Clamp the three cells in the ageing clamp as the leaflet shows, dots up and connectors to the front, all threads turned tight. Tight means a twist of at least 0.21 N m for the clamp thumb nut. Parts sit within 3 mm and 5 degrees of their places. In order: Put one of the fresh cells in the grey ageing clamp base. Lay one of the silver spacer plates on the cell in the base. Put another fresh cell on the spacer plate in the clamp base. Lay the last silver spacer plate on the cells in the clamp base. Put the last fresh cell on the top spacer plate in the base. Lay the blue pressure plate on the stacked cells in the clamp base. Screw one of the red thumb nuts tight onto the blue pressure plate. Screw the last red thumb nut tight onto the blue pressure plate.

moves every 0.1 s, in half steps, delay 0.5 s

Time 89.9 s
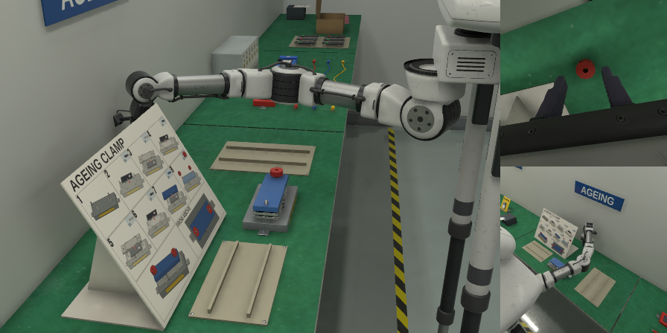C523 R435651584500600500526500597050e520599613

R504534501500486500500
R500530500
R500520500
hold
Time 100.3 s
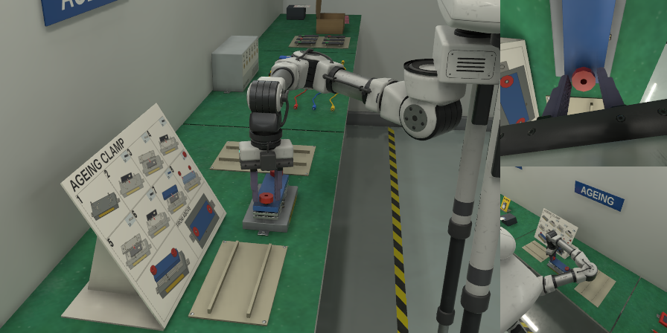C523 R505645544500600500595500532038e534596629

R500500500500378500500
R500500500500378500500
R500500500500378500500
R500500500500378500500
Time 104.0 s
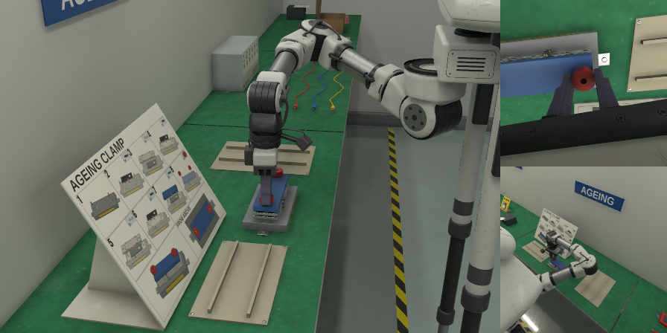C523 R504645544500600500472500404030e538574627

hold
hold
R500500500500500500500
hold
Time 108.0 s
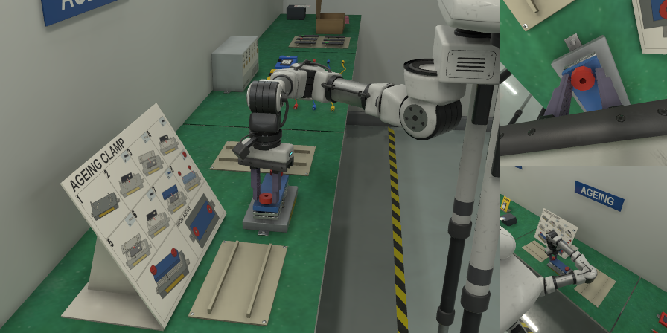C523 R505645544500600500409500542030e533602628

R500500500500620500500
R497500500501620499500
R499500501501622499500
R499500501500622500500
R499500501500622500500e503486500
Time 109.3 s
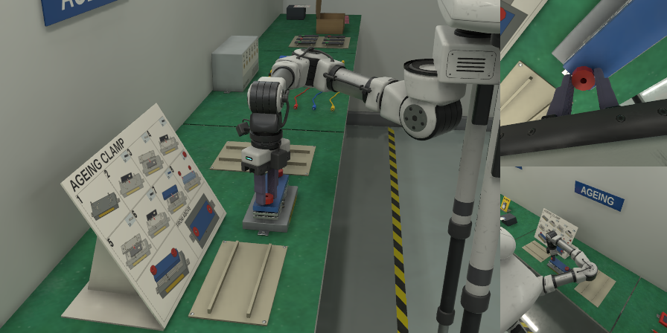C523 R505645543500600500586500552030e535592629

R501502501500622497500
R501502501500622497500
R501502501500622497500
R501502501500622497500e506476497
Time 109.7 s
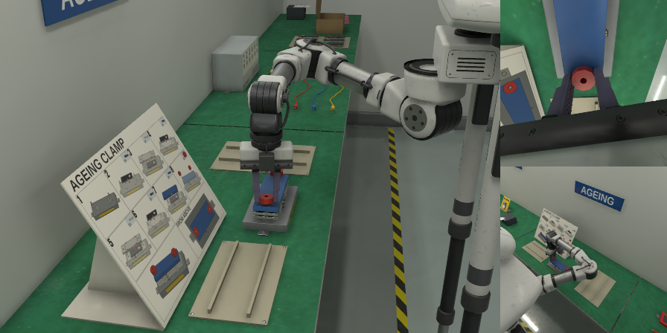C523 R504645543499600500595501468030e536586629

R501502501500622497500
R501502501500622497500
R501502501499622499500e504488499
R501502501499622499500e501504501
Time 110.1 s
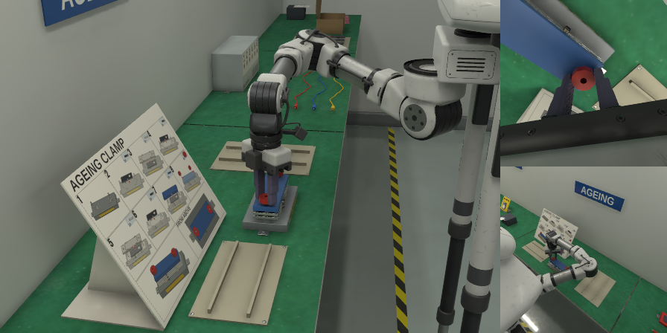C523 R504645544499600500546500411030e537579628

R503502500499622499500
R503502500499622499500e506484497
R503502500501614499510e497508503
R500502500501572499508
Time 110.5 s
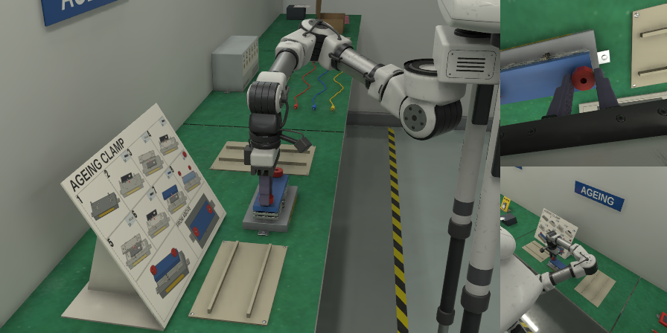C523 R504645544499600500462500408030e538574627

R500502500499528499500
hold
hold
hold
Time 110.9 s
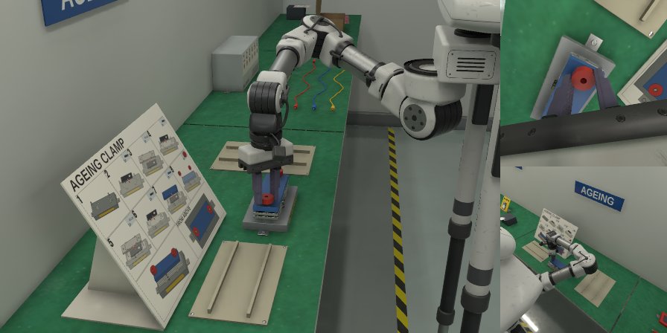C523 R504645544499600500405500468030e538573627

R501500499500492500500
R501500499500452500500
R500500500500408500500
R499498501500384500500e492540509
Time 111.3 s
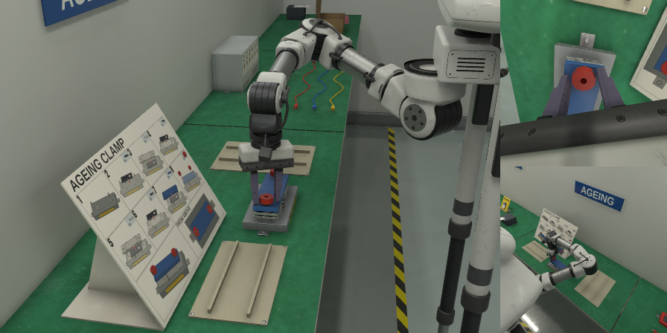C523 R504646544500600500402500480038e538575627

R500498500499378501500
R500500500499378501500
R500500500501378501500
R500500500501378501500
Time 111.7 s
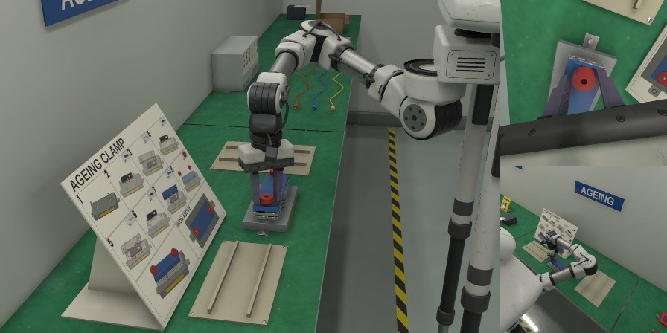C523 R504646544500600500419500441038e538577628

R499500499500378500500
R500500500500378500500
R500500500499378501500
R500500500500380500500
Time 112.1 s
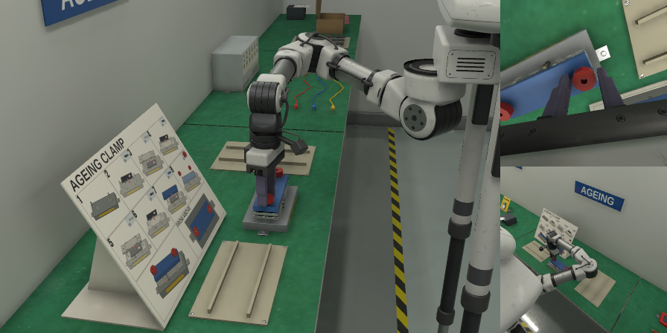C523 R505646544500600500483500402038e536584629

R500500500500380500500
R500500500500378500500
R500500500500378500500
R500500500500378500500
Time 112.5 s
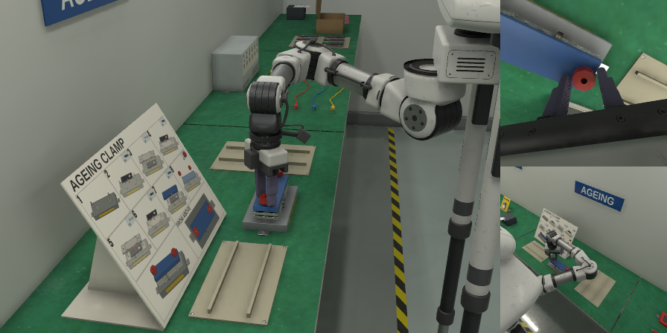C523 R505646544500600500572500431038e535590629

R500500500500378500500e494530497
R500500500500378500500
R500500500500378500500
R500500500500378500500
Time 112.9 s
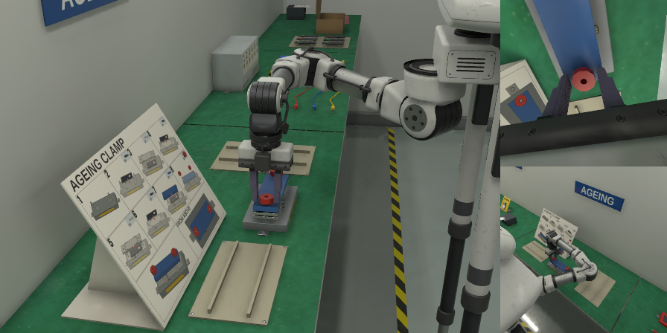C523 R505645544500600500600500499038e534594629

R500502500500380500500
R500502500500380500500e503486503
R500500500500378500500e504478504
R500498500500378500500
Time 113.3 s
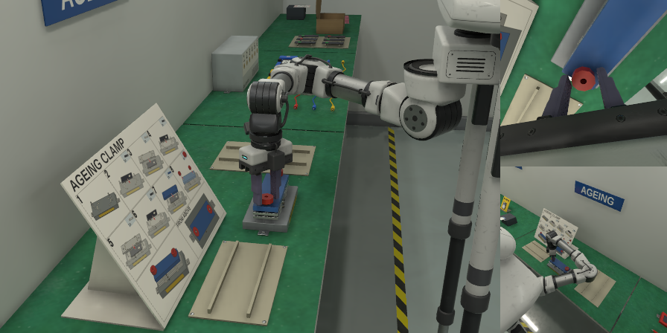C523 R505645544500600500565500576038e533599629

R500500500500378500500
R499500501500378500500
R500500500500386500481
R500500500500428500500
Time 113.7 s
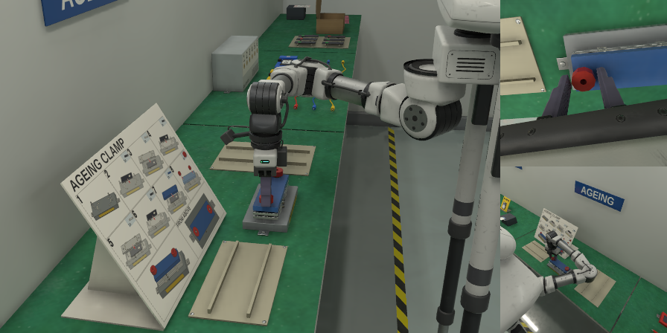C523 R505646544500600500473500596038e534598629

R500500500500472500500
R500500500
hold
hold
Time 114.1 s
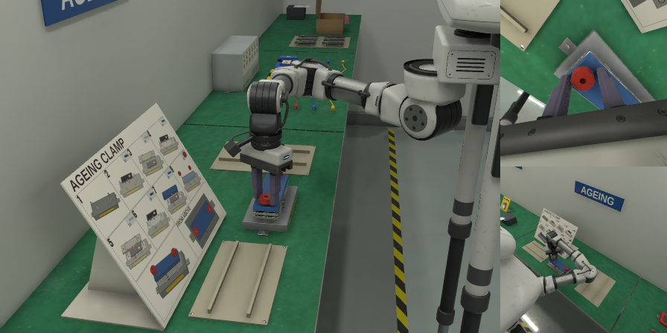C523 R505646544500600500415500553038e533601628

hold
hold
R500500500500546500500
R500500500500592500500
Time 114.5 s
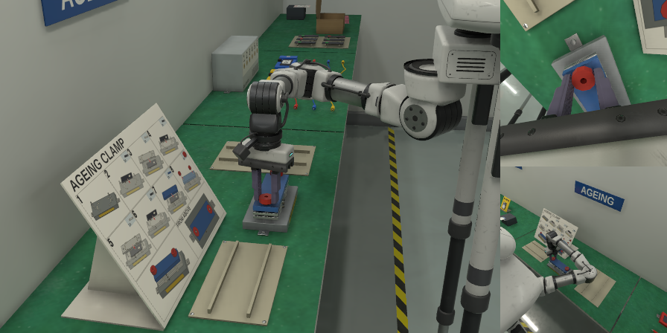C523 R505646544500600500409500542030e533601628

R500500500500616500500
R499500501500616500500
R499500501500618500500
R499500501500618500500e503484500
R499500501500618500500
R499500501500616500500
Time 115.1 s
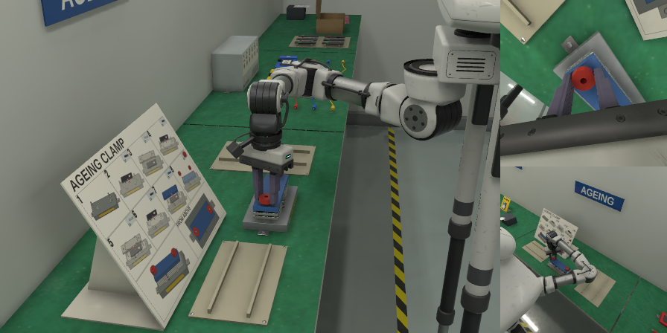C523 R505646544500600500434500575030e533599629

R499500501500616500500
R499500501501618499500e501486501
R499500501500618497500
R499500501499618499500
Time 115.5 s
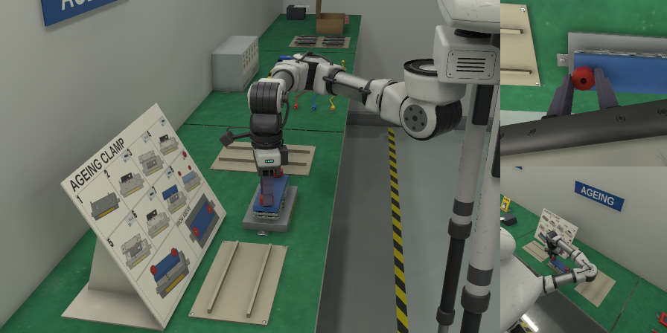C523 R505646544500600500511500599030e534595629

R499502501501618499500
R500502503501618499500
R500502503501618499500
R500502503501616499500
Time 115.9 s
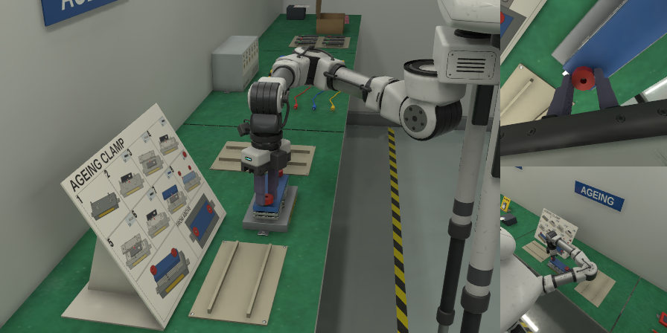C523 R505646543500600500581500558030e535592629

R501502501501616499500
R501502501500618497500e506476497
R501502501500618497500
R501502501500618497500
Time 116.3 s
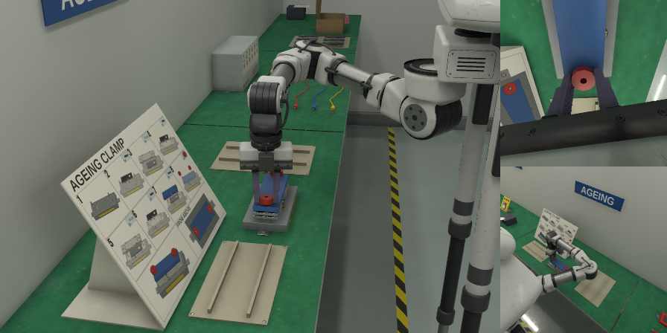C523 R504646543500600500598500478030e536586629

R501502501500618497500
R501502501500618497500e507470493
R501502501500616497500e501494499
R501502501500616497500e497508500
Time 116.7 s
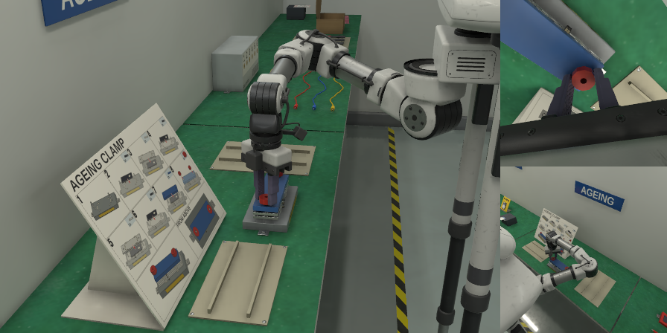C523 R504646544499600500540500408030e537580628

R501502501501616499500
R503502500501618499500e504480496
R501502501501618499500e500502503
R500502500501610499500e497508503
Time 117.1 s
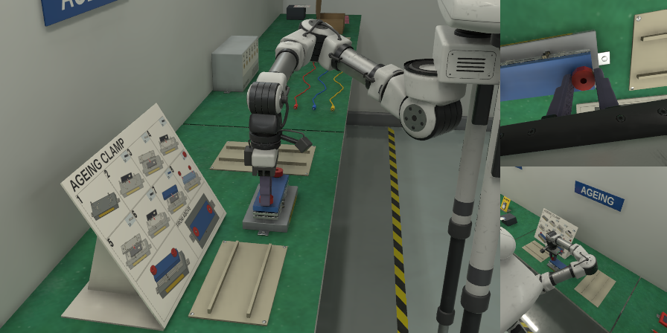C523 R504646544499600500468500405030e538574627

R500502500499572499500
R500502500499530499500
hold
hold
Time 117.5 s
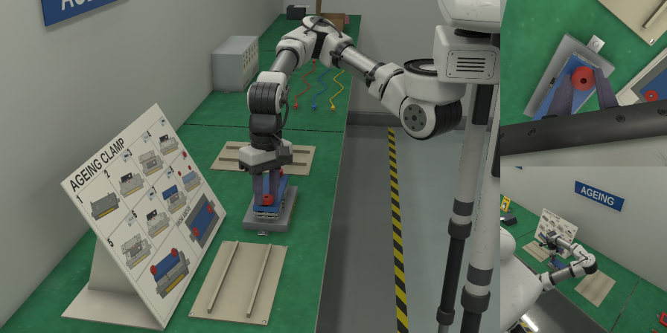C523 R504646544499600500408499460030e539573627

R500502500501502499514
hold
hold
hold
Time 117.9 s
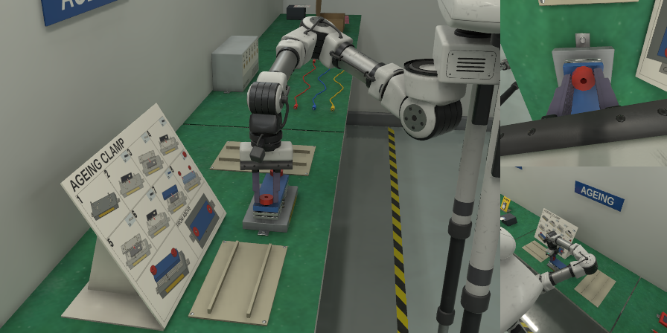C523 R504646544500600500400500500030e539573627

hold
hold
hold
hold
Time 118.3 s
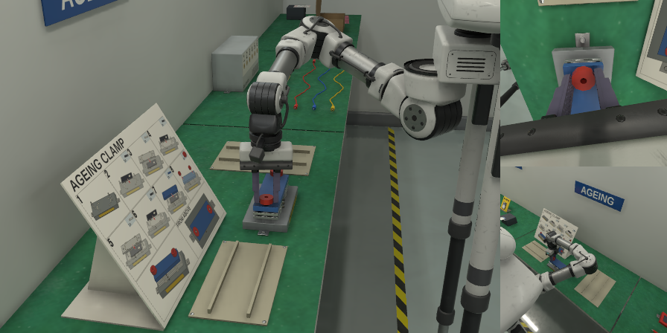C523 R504646544500600500400500501044e539573627

R501476501500498500500
R503456508500490500500
R506460534499464501500
R510480561500434500500
R515494576500416500500
R516498580500412500500e561546560
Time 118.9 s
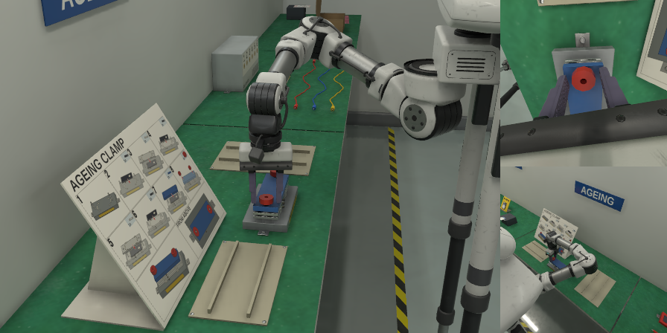C523 R505644544500600500400500501044e539572627

R515500582500410500500e564550558
R516500580500410500500e565548550
R515500576500414500500
R513500572500420500500
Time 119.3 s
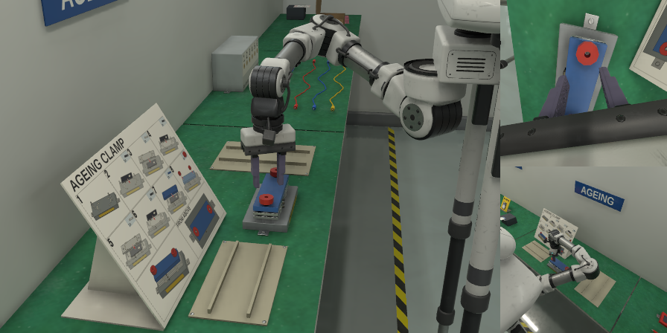C523 R507639554500600500408500462044e548575635

R512502556501436501500
R509502540501456501500
R503504520500476500500
R500504506
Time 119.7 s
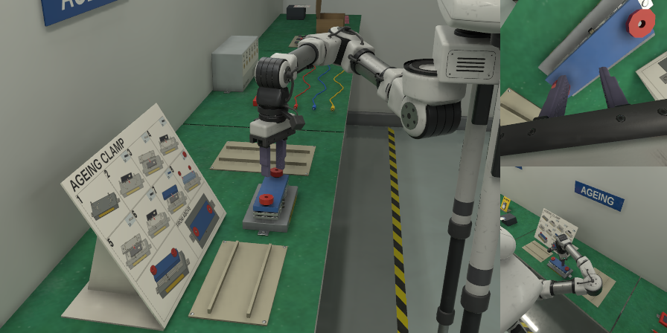C523 R510639571500600499448500415044e562585646

R500504500
R500502500
R500502500
hold
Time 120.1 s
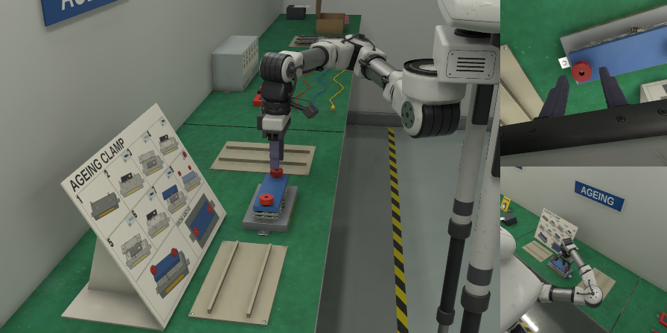C523 R512639580500600500480500402044e570590650

hold
hold
R497512500
R497524500
R497530500
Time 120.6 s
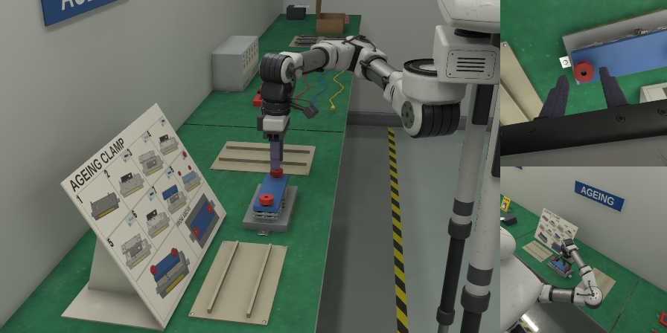C523 R512640580500600499480499402044e570590650

R500526500
R500516500
hold
R500500500500498500500
R500500500500498500475
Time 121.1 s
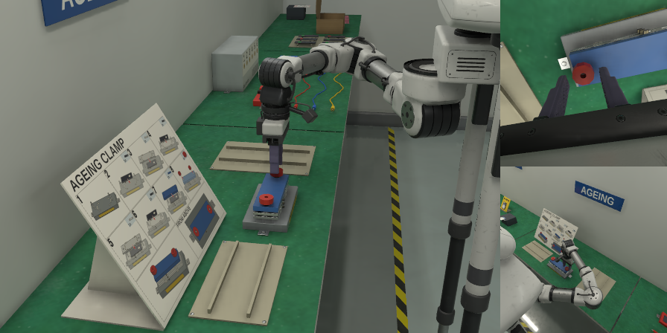C523 R511644580500600499480499402044e569592650

hold
hold
hold
hold
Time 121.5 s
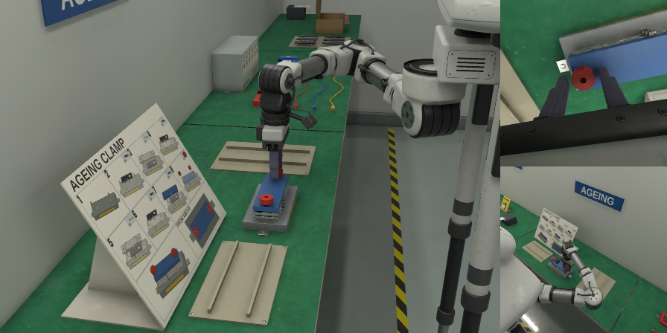C523 R511646580500600500481500402044e569593650

hold
hold
hold
R500500500500530500500
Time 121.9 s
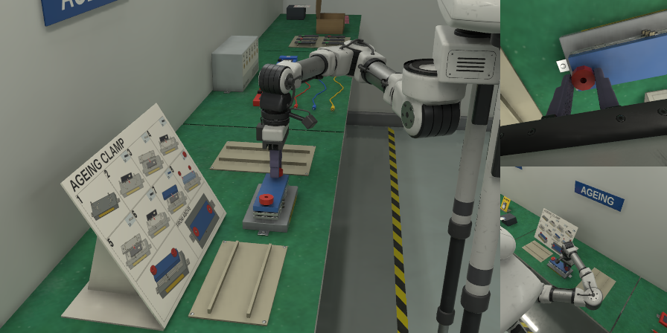C523 R511646580500600500481500402030e569593650

R500500500500560500500
R501500499500574500500
R501500499500576500500
R501500499501576499500e501482499
R500500497501570499500
R500500497500546500500
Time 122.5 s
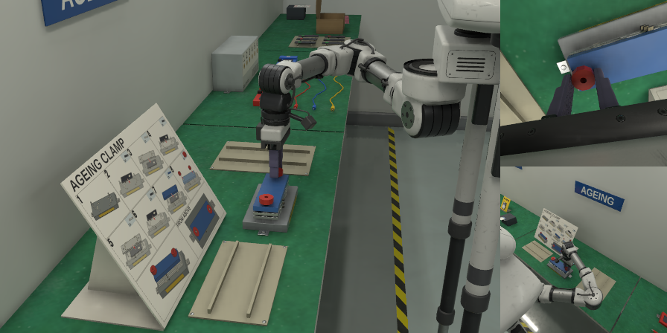C523 R511646580500600500462500408030e570591650

hold
hold
R500500497499502499500
hold
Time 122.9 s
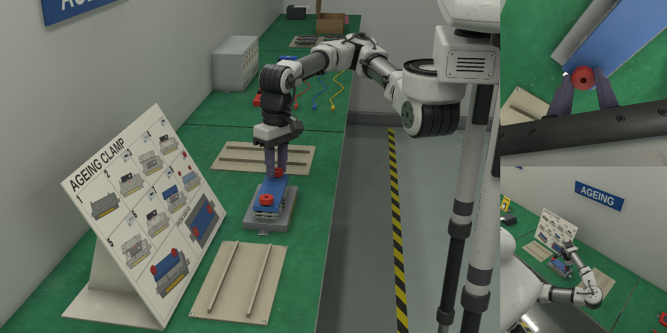C523 R512646581500600500421500439030e570588650

hold
R500500500500500500500
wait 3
R500500500500500500530
hold
hold
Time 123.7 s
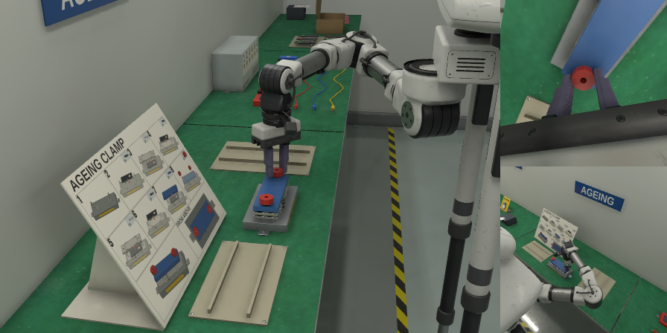C523 R512646581500600500416500445030e571587649

hold
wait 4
R500498500
R500480497
R500454497
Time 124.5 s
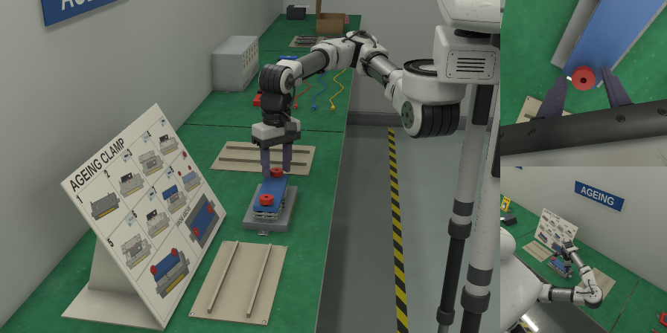C523 R512646581500600500416500445060e570587649

R510424496500502500500
R524402496
R548400491
R569414487e538466498
R569438487
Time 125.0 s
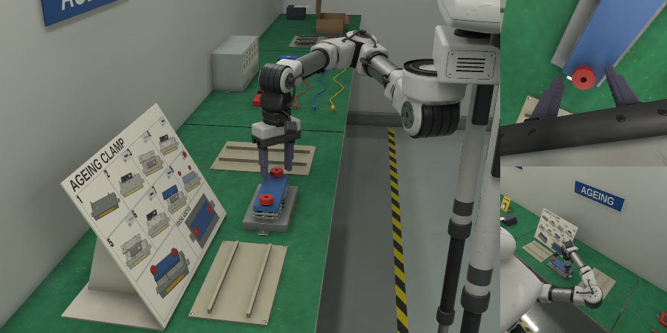C523 R512643580500600500416500445060e571584649

R555458490
R531478494
R513492498
R503500500
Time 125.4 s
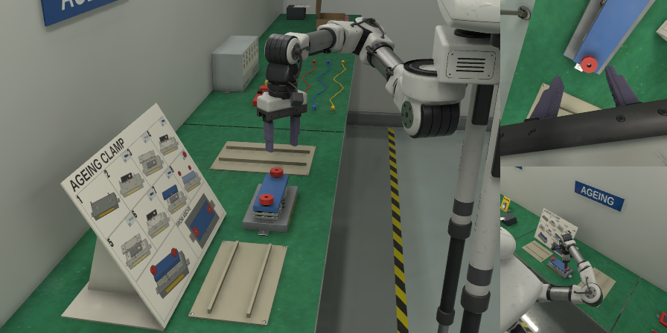C523 R518624579499600500416499446060e577575648

hold
hold
hold
hold
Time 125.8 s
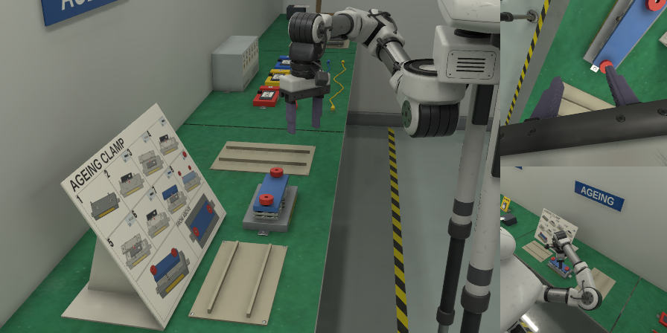C523 R528616577499600500416499446060e581573648

hold
hold
hold
hold
